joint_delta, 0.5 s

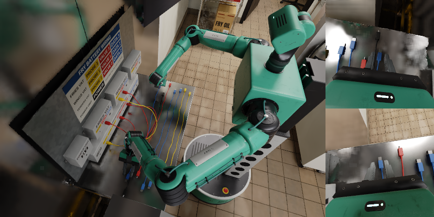R joints 81 25 -113 86 -115 96 -25, 605 -245 43, 3 -62 -79, -100 -4 -1, 28. L joints 81 49 -114 93 57 -89 144, 578 446 44, 0 61 -79, 100 -1 0, 28. Torso joints 640. Base. Camera 365 726 1043, 12 -60 -79, -96 -27 5

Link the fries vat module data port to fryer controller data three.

R474489492468490478497500 L476481490469491527508500 B500500500
